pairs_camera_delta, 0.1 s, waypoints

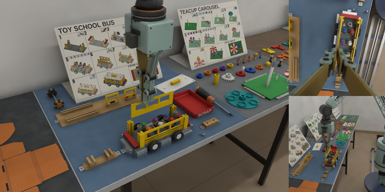R 7 -2 789, -2 84 54, 53 46 -71, 3. Base. Camera 579, 2 -84 -54

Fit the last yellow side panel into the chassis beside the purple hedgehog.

position x=-1 y=+9 z=+6 rotation rx=+0.3 ry=-0.2 rz=-0.2 grip=-3 | base forward=+0 left=+0 turn_left=+0.0
